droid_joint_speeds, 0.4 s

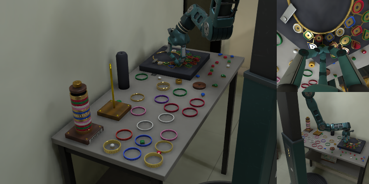R joints 29 14 79 39 -80 104, 462 -136 56, 2 0 -100, -73 -69 -1, 1, tips 0 -8 151, 8 5 152, -8 5 152. Torso joints 777. Base. Camera -602 914 739, 69 -53 -49, -62 -78 -5

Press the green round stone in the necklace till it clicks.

[-0.30, -0.28, 0.76, -0.11, -0.17, 0.42, 1.00, 0.000, 0.002, -0.001, -0.004, -0.003, -0.004, 0.004, -0.001, -0.002, 0.001, 0.000, 0.000, 0.000]
